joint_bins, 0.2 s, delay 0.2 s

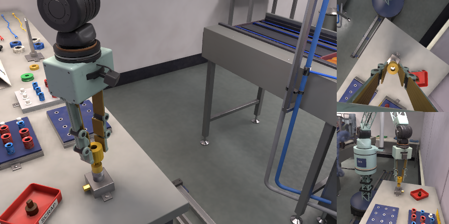R joints -42 42 101 0 37 -165, 614 532 133, 0 0 -100, -46 89 0, 39. Torso joints 223. Camera 37 687 601, 71 -45 -54, -54 -84 1

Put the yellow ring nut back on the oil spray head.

128 131 128 128 125 128 43 128
